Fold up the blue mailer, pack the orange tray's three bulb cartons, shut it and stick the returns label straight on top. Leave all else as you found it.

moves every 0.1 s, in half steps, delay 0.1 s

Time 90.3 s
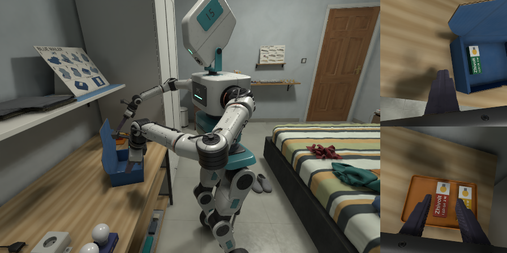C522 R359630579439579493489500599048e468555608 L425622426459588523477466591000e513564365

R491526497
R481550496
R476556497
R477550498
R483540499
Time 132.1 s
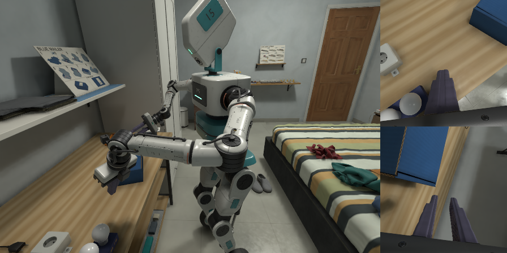C522 R402618512419536454467407484024e469559609 L423617385461588527556499583000e524563359

R502504511 L513490426484528513500
L508494451491518508500
hold
L500500500
hold
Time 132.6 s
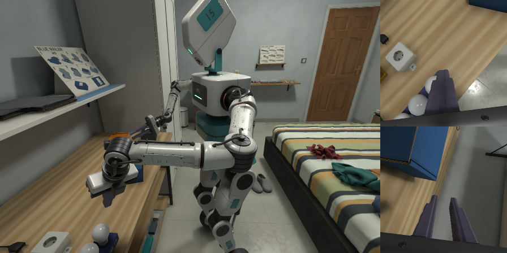C522 R402620517418528450476404486024e473560611 L426615371459587527570512570000e529562358

hold
hold
hold
R503498501
hold
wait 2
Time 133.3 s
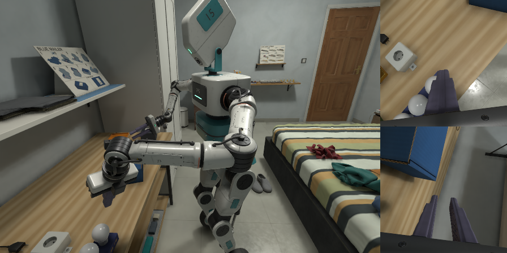C522 R403619517418528450476404486024e473560611 L426615371459587526570512570000e529562358

B499500497
B495500487
B490500473
L499498503 B485501458
R502500503 B481501446
L499500503 B478501437
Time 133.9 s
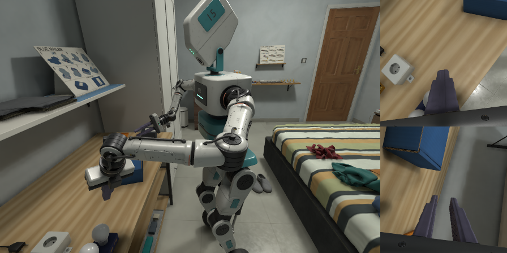C522 R409620528414528457475404488024e486560618 L421615381461587530575512565000e522562361

R501500502 L499500503 B475501432
L499500503498502501500 B474502430
B476502432
B478501437
B481501445
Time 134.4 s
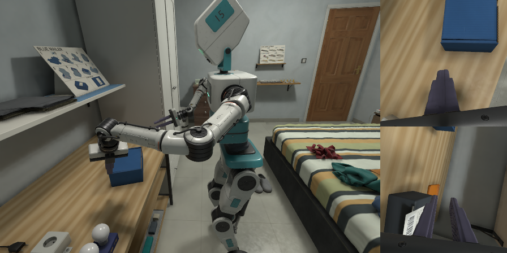C522 R436619565406527480473404495024e534560630 L409615420470587538590513542000e502562373

B484501456
L501500497 B489501469
B495500485
R496500498 L499502496500498500500
hold
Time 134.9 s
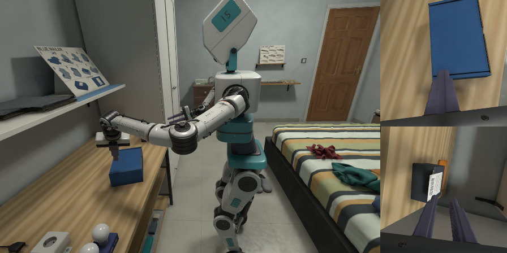C522 R455619581404527494473404499024e562560632 L408615442476587542595513528000e492562382

R499500498
hold
hold
hold
R480526499
R458552499500498500500
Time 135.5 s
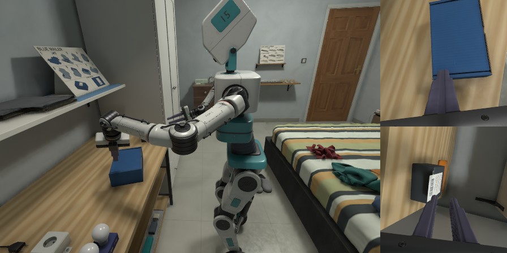C522 R454620581404528494472404499024e561560632 L407615441475587542595513530000e492562382

R448562498
R448556498500498500500
R455538497502498499500
R460518498
R463508498
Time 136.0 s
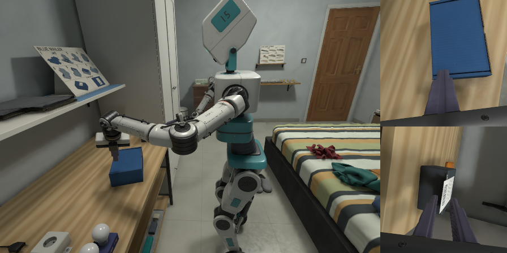C522 R441633580404527492473404498024e548569628 L408615441475587542595513530000e492562382

R466504499500500500493
R479498497
R492494498e490492499
hold
hold
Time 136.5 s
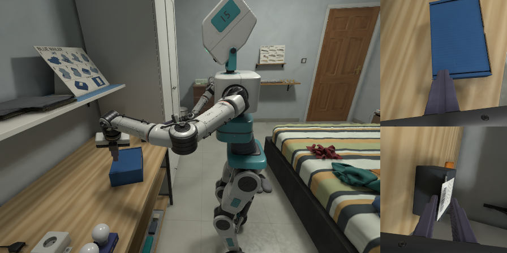C522 R434634580404527492473404498024e543570626 L408615441475587542595513529000e492562382

hold
R500500500500500500493
hold
R498500501500500500497
hold
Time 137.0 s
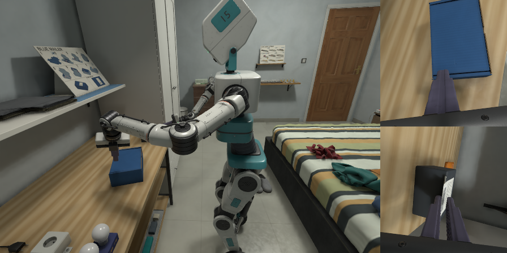C522 R434634580404528492472404498010e543570626 L408615441475587542595513529000e492562382

R498500501500500500497
hold
hold
hold
R500488500 L498500504
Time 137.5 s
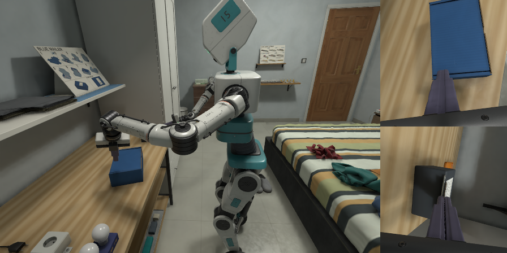C522 R434633580404527492473404498000e543570626 L408615441475587542595513529000e492562382

R503472501 L498500508500502500500
R510458501
R518454502
R526446502
R528442498 L498500501
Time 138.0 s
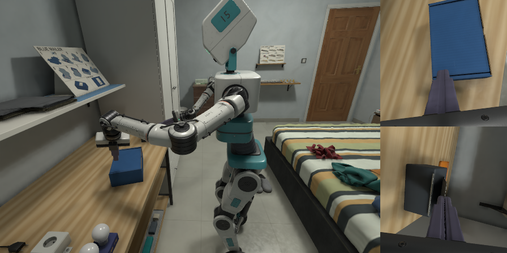C522 R436625580404528492472404498000e547565629 L407615442476587542595513529000e492562383

R515440476
R497446449501498497500
R478464423502496496500e443494487
R462480410502496496500e413500474
R456486405499496496500
